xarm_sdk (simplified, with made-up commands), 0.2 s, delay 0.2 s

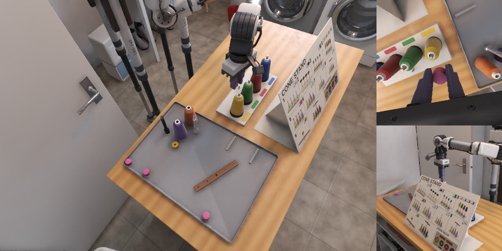R 676 -3 215, 0 -1 -100, 9 -100 1, 22. Base. Camera 1020 -397 820, -45 23 -86, 60 79 -11
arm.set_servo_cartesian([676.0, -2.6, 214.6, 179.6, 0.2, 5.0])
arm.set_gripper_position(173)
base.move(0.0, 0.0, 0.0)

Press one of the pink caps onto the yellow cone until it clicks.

arm.set_servo_cartesian([687.4, 15.0, 177.1, 180.2, -0.2, 8.0])
arm.set_gripper_position(1)
base.move(-0.1, 0.0, 0.0)
